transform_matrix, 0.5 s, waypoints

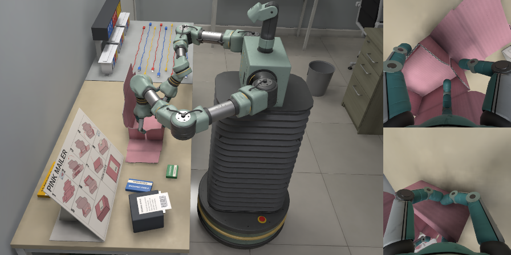R 508 -58 27, 52 11 -85, -77 48 -41, 14, tips 0 -17 130, -2 -4 128, -21 10 133. L 534 181 72, -4 -1 -100, 22 98 -2, 83, tips 0 33 135, 70 -40 146, -30 -17 137. Base. Camera 339 1412 1105, 0 -77 -64, -100 -2 3
right matrix: -0.363 -0.774 0.519 0.508 -0.871 0.480 0.106 -0.058 -0.331 -0.414 -0.848 0.027; gripper: 0.014; thumb: 0.000 -0.017 0.130; index: -0.002 -0.004 0.128; middle: -0.021 0.010 0.133
left matrix: -0.975 0.220 -0.039 0.534 0.221 0.975 -0.008 0.181 0.037 -0.017 -0.999 0.072; gripper: 0.083; thumb: 0.000 0.033 0.135; index: 0.070 -0.040 0.146; middle: -0.030 -0.017 0.137
base: 0.000 0.000 0.000

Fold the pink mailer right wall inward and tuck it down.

right matrix: -0.359 -0.776 0.519 0.508 -0.873 0.476 0.109 -0.058 -0.332 -0.414 -0.848 0.027; gripper: 0.000; thumb: 0.000 -0.006 0.123; index: -0.017 -0.009 0.114; middle: -0.001 0.000 0.118
left matrix: -0.926 0.365 0.094 0.539 0.372 0.926 0.070 0.142 -0.062 0.100 -0.993 0.118; thumb: 0.000 0.034 0.135; index: 0.071 -0.041 0.146; middle: -0.028 -0.016 0.132
